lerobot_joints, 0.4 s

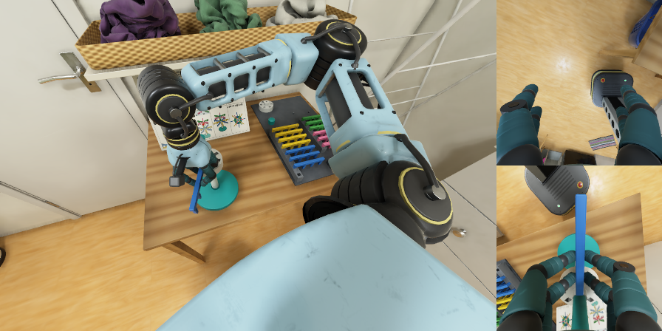R joints 107 39 -94 122 -76 88 -148, 363 -87 214, 2 0 -100, 63 78 2, 6, tips 18 -10 130, 19 12 130, -19 11 130, -19 -11 130. L joints 22 103 -11 123 -74 94 -60, 354 379 236, 0 0 -100, 0 -100 0, 112, tips 19 66 131, 19 -66 131, -19 -66 131, -19 66 131. Torso joints 632. Base. Head -38 54. Camera 110 -44 572, 46 -36 -81, -62 -79 0
{"right_j1.pos": 107.1, "right_j2.pos": 39.0, "right_j3.pos": -94.3, "right_j4.pos": 122.5, "right_j5.pos": -76.5, "right_j6.pos": 88.0, "right_j7.pos": -148.4, "right_grip.pos": 5, "right_thumb_x.pos": 18.4, "right_thumb_y.pos": -9.9, "right_thumb_z.pos": 130.3, "right_index_x.pos": 18.6, "right_index_y.pos": 12.0, "right_index_z.pos": 130.4, "right_middle_x.pos": -18.6, "right_middle_y.pos": 11.4, "right_middle_z.pos": 130.3, "right_ring_x.pos": -18.6, "right_ring_y.pos": -10.6, "right_ring_z.pos": 130.0, "left_j1.pos": 22.3, "left_j2.pos": 102.6, "left_j3.pos": -10.8, "left_j4.pos": 122.8, "left_j5.pos": -73.7, "left_j6.pos": 93.5, "left_j7.pos": -60.2, "left_grip.pos": 100, "left_thumb_x.pos": 18.6, "left_thumb_y.pos": 66.1, "left_thumb_z.pos": 131.0, "left_index_x.pos": 18.6, "left_index_y.pos": -66.1, "left_index_z.pos": 131.0, "left_middle_x.pos": -18.6, "left_middle_y.pos": -66.1, "left_middle_z.pos": 131.0, "left_ring_x.pos": -18.6, "left_ring_y.pos": 66.1, "left_ring_z.pos": 131.0, "t1.pos": 631.9, "forward.pos": 0.0, "left.pos": 0.0, "turn_left.pos": 0.0, "pan.pos": -38.0, "tilt.pos": 54.0}

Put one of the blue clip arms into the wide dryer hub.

{"right_j1.pos": 106.9, "right_j2.pos": 39.0, "right_j3.pos": -95.4, "right_j4.pos": 122.7, "right_j5.pos": -77.3, "right_j6.pos": 87.0, "right_j7.pos": -148.5, "right_grip.pos": 0, "right_thumb_x.pos": 18.4, "right_thumb_y.pos": 6.1, "right_thumb_z.pos": 122.5, "right_index_x.pos": 18.6, "right_index_y.pos": -14.9, "right_index_z.pos": 114.5, "right_middle_x.pos": -18.6, "right_middle_y.pos": -14.4, "right_middle_z.pos": 115.4, "right_ring_x.pos": -18.6, "right_ring_y.pos": 12.3, "right_ring_z.pos": 117.0, "left_j1.pos": 21.8, "left_j2.pos": 102.3, "left_j3.pos": -10.3, "left_j4.pos": 122.7, "left_j5.pos": -73.9, "left_j6.pos": 93.7, "left_j7.pos": -60.1, "left_grip.pos": 100, "left_thumb_x.pos": 18.6, "left_thumb_y.pos": 66.1, "left_thumb_z.pos": 131.0, "left_index_x.pos": 18.6, "left_index_y.pos": -66.1, "left_index_z.pos": 131.0, "left_middle_x.pos": -18.6, "left_middle_y.pos": -66.1, "left_middle_z.pos": 131.0, "left_ring_x.pos": -18.6, "left_ring_y.pos": 66.1, "left_ring_z.pos": 131.0, "t1.pos": 632.2, "forward.pos": 0.0, "left.pos": -0.1, "turn_left.pos": 0.0, "pan.pos": -37.9, "tilt.pos": 54.0}
